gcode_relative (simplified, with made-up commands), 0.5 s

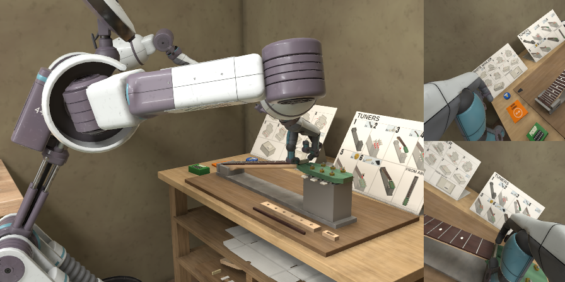R 720 -105 169, 3 1 -100, 99 15 4, 22, tips 25 29 133, 25 87 135, 9 55 79. L 562 517 351, 0 0 -100, -100 0 0, 42, tips 22 -16 147, 21 -101 148, 9 -55 93. Base. Camera -19 -1274 566, 33 92 -23, 94 -35 -4

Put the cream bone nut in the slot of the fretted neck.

T1 G91 G1 X0.1 Y0.1 Z-2.7 A0.0 B0.0 C0.0 S7.2
